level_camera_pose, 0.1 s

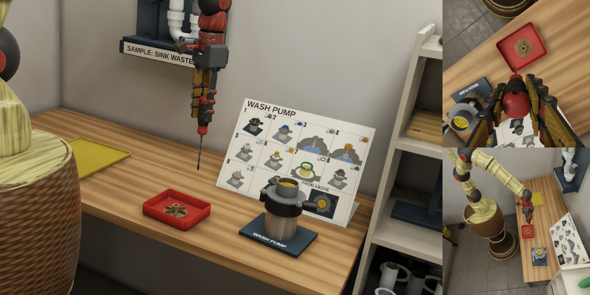R -5 362 1189, 0 100 -1, -52 1 85, 30. Base. Camera 666, 4 36 93, 99 -11 0
R499590547500600499448501585030 B500500500

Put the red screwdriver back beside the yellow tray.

R484593554500600500443500582021
